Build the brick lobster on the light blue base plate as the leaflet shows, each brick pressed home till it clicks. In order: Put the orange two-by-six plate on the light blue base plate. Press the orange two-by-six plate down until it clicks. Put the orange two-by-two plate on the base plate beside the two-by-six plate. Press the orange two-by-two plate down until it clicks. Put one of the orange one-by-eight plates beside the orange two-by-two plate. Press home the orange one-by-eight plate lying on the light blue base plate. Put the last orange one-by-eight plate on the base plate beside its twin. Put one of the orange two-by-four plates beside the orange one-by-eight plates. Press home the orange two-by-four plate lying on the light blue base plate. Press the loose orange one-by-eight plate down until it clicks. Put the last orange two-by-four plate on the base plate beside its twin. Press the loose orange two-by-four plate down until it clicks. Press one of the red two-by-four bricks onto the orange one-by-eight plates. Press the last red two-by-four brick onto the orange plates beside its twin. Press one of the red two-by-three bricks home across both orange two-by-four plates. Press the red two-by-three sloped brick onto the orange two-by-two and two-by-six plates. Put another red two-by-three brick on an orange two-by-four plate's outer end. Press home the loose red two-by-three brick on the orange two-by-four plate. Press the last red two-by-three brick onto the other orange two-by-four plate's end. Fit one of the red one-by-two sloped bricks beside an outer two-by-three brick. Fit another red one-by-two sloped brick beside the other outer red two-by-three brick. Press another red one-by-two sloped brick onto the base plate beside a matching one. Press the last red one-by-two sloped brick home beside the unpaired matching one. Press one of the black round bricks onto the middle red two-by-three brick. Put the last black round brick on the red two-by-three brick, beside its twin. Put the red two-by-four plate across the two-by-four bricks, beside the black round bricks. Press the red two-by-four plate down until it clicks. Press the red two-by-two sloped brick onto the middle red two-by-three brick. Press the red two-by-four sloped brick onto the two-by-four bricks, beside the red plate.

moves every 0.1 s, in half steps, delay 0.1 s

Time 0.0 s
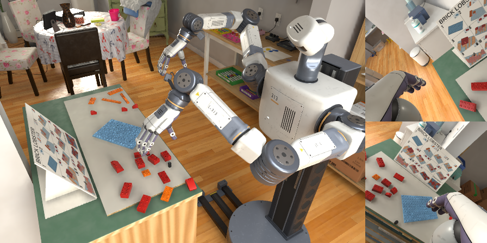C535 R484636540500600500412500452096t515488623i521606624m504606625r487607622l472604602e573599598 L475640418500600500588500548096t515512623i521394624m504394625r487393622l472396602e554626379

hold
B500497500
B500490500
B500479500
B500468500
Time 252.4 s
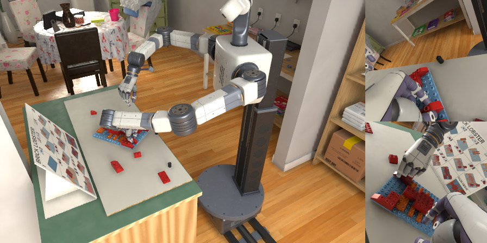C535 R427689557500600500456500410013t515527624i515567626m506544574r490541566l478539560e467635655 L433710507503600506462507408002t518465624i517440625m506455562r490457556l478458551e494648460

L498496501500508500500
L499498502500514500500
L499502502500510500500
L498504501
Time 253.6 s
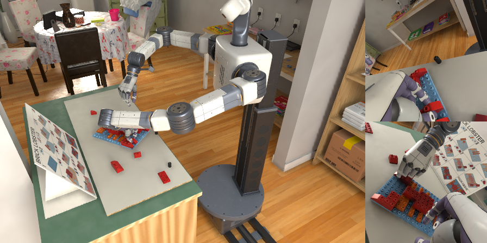C535 R427689557500600500456500410013t515527624i515567626m506544574r490541566l478539560e467635655 L433710508503600506456507410002t517465624i517441625m506455562r490457556l478458551e493649463

hold
hold
hold
L500524500e497504505
L500530500
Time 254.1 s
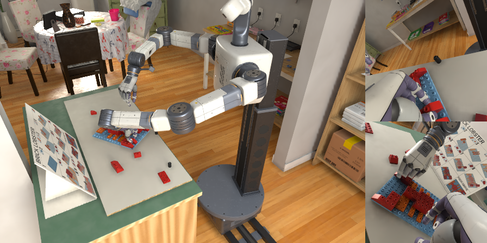C535 R427689557500600500456500410013t515527624i515567626m506544574r490541566l478539560e467635655 L433710508503600506456507410002t517466625i517441625m506455562r490457556l478458551e493649463

Lt500481493i502516494
hold
hold
L502514501t500490497i501508497
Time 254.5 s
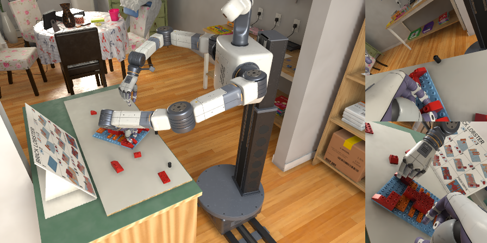C535 R427688557500600500456500410013t515527624i515567626m506544574r490541566l478539560e467635655 L433710508503600506456506410002t517466624i517441625m506455562r490457556l478458551e492648464

L502502501t500500501i500501500
L501500502t501502500i500498500
L500496500t501502500
L499484498
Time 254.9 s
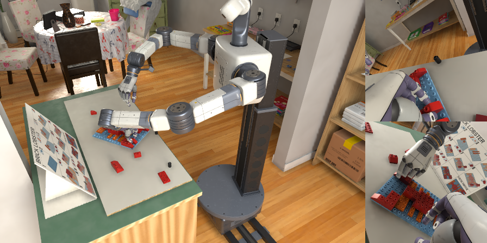C535 R426689557500600500456500410013t515527624i515567626m506544574r490541566l478539560e467635655 L433710508503600506456507410005t517467625i516439625m506455562r490457556l478458551e493648463

L498474494496500501500
L493478488493496504500
L490492480491494505500t499501500m500500502r500501502l500501501
L491506484493496504500t498501500i499499501m500501507r500502506l501502505
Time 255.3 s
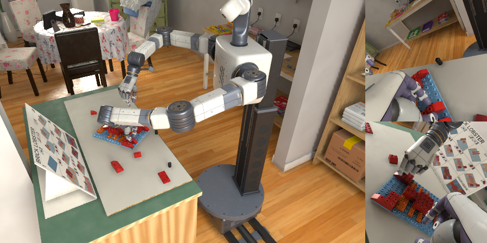C535 R427689557500600500456500410013t515527624i515567626m506544574r490541566l478539560e467635655 L432706506502600503457504410006t517468625i517439625m506455562r490457556l478458551e493646462

L498516494m500501505r500501504l500501504
L502524499m500501507l500501502
L501528498i499497501m500500505r500500502l500500502
Li499497500m500501503
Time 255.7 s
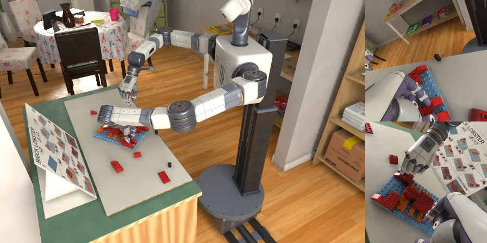C535 R427688557500600500456500410013t515527624i515567626m506544574r490541566l478539560e467635655 L432707505500600500459500409006t516470625i516439625m507457569r490459560l478460555e493646461

L501526496m500500501r500500502
L499512498i499497500r500500502l501500502e503496497
L501498498r500500502
L499494498
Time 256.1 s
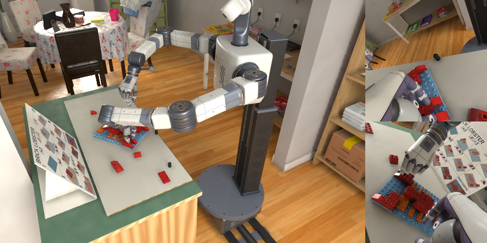C535 R427689557500600500456500410013t515527624i515567626m506544574r490541566l478539560e467635655 L432707504500600500459500409006t515469624i515438625m507457572r490459563l478460557e494645460

Lr500501501l500501501
Li500501500m500500501r500501501
Lr500500501
L501498502m500500501r500500501
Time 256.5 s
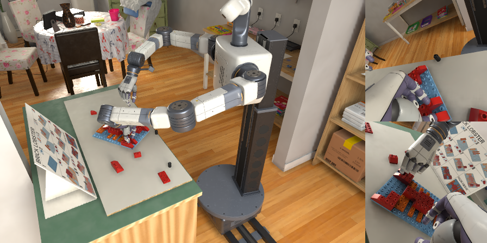C535 R427689557500600500456500410013t515527624i515567626m506544574r490541566l478539560e467635655 L432706504500600500459500409008t515469625i515436625m507457573r490460565l478461559e494644460

L500486500r500500501l501500501
L500470500
L500456500m499500501
L500452500
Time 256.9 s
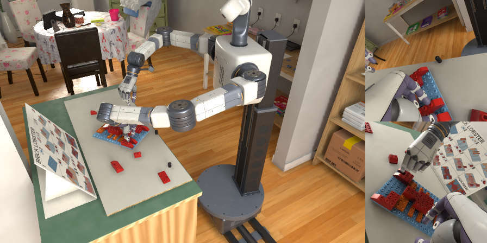C535 R427689557500600500456500410013t515527624i515567626m506544574r490541566l478539560e467635655 L432702504500600500458500409007t515470625i515437625m507457573r490460566l479461560e494642459

L500460500
L500474500
hold
L500496500
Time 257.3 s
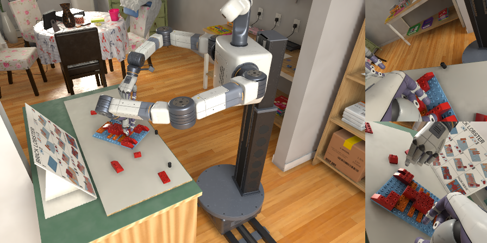C535 R427689557500600500456500410013t515527624i515567626m506544574r490541566l478539560e467635655 L432695504500600500458500409007t515470625i515437625m506457574r490460566l479461560e494639459

hold
hold
B500500501
B500500509
B500500525
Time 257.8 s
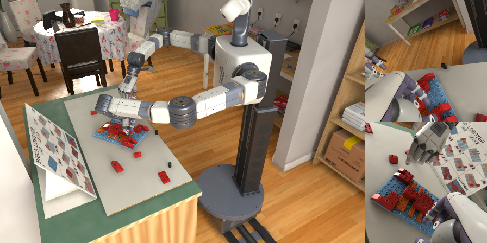C535 R427689556500600500456500410013t515527624i515567626m506544574r490541566l478539560e467635655 L432694504500600500459500409007t515470625i515437625m506457574r490460566l479461560e494639459

B500500542
B500500556
B500500564
B500500567
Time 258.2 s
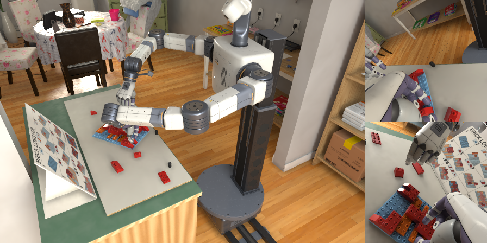C535 R428689537500600500469500405013t515527624i515567626m506544574r490541566l478539560e457635643 L441694486500600500471500404007t515470625i515437625m506457574r490460566l479461560e506639451

B500500565
B500500557
B500500545
B500500529
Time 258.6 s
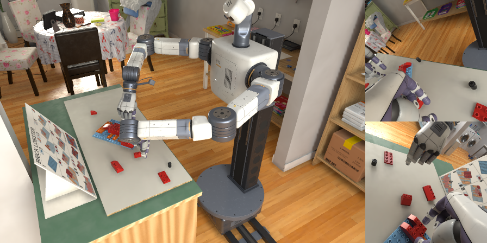C535 R435689512500600500486500401013t515527624i515567626m506544574r490541566l478539560e444635620 L457694463500600500489500401007t515470625i515437625m506457574r490460566l479461560e528639440

hold
hold
R497502505t500499500i500501500 L499500502500498500500t500501500i500499500 B500500500
R485508514501498502500t500498500i500502500 L505508503500486500500t500506500i500494500
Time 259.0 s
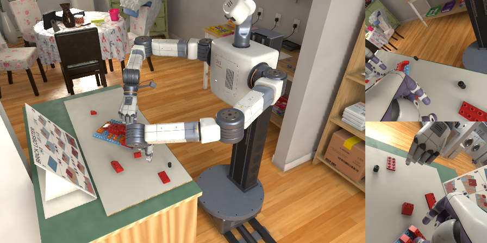C535 R437689507500600500490500401013t515527624i515567626m506544574r490541566l478539560e441635613 L460694460500600500493500400007t515470625i515437625m506457574r490460566l479461560e535639438

R470514527501494504500 L514514505500468500500
R445516550499490504500 L523516510500450500500
R424518572500486506500 L527514517500436500500e586496452
R409516587500484508500 L530512519500430500500e591486455
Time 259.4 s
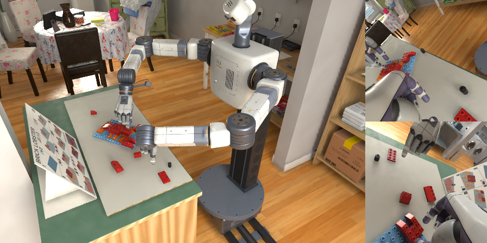C535 R428692515497600500495500400016t515525624i515569626m506544574r490541566l478539560e442637618 L464697461500600500521500402016t515475625i516432625m506457574r490460566l479461560e543640433

R408512589500482508500 L532510518500428500500e583482463
R404514590500482508500 L533514516500426500500e575474470
R405512588500484508500 L531512516501428502500
R412512582498484509500e511512524 L529512517501434502500
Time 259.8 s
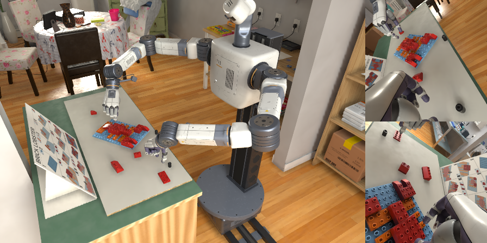C535 R409695534491600499508500400016t515525624i515569626m506544574r490541566l478539560e445639629 L471700465501600499568499426016t515475625i516431625m506457574r490460566l479461560e560636425

R417510578498484507500e506500513 L527512517500440500500
R416514579500486506500 L527516517500446500500
R410516582500486508500 L525518516502452499500
R407520585500486508500 L520520511502466499500
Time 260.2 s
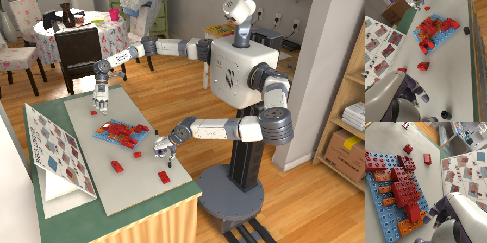C535 R390697552487599497518499402016t515525624i515569626m506544574r490541566l478539560e447641633 L477703468500600499592500461016t515475625i516431625m506457574r490460566l479461560e567628423

R410524582498486507500 L512522507500482500500
R420528573500488506500 L505516503
R434530561500492506500 L502508501500498500500
R453530542501496504500 L500502500
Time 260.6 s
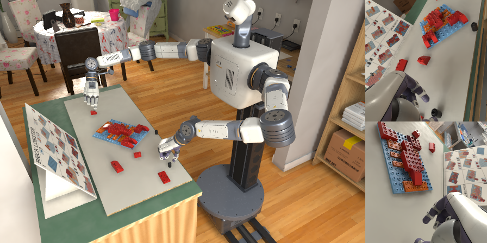C535 R372702568483598494528499404016t515525624i515569626m506544574r490541566l478539560e445646626 L479706470500600500596500472016t515475625i516431625m506457574r490460566l479461560e569630422

R473528524
R489520511
hold
hold
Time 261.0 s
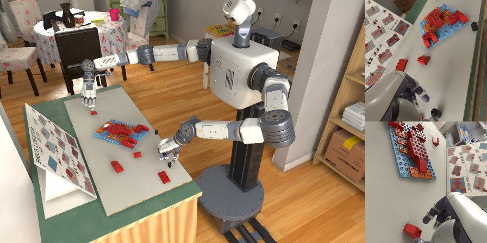C535 R367707573482598494529499404016t515525624i515569626m506544574r490541566l478539560e443648618 L479707470500600500596500472016t515475625i516431625m506457574r490460566l479461560e569630422

hold
hold
R498512499
R497522497
R499526496
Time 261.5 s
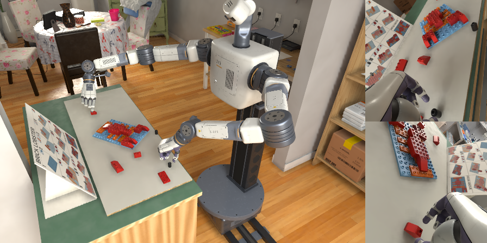C535 R367709573482598494529500404016t515525624i515569626m506544574r490541566l478539560e443649617 L479707470500600500596500472016t515475625i516431625m506457574r490460566l479461560e569630422

R499520498
R500512500
R500504500
hold
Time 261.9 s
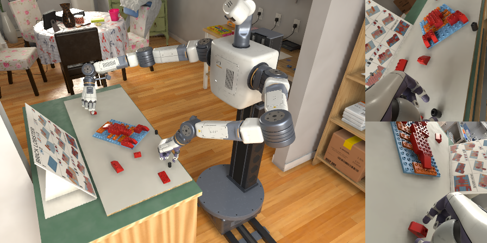C535 R367712573482598494529500404016t515525624i515569626m506544574r490541566l478539560e443651615 L479707470500600500596500472016t515475625i516431625m506457574r490460566l479461560e569630422

hold
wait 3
R499500502
hold
R500500500
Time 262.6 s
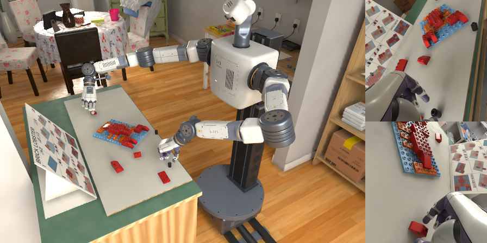C535 R367712573482598494529500404016t515525624i515569626m506544574r490541566l478539560e442651615 L479707470500600500596500472016t515475625i516431625m506457574r490460566l479461560e569630422

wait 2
Rt500505500i500495500
hold
Rt500505500i500494500
Rt500504500i500494500
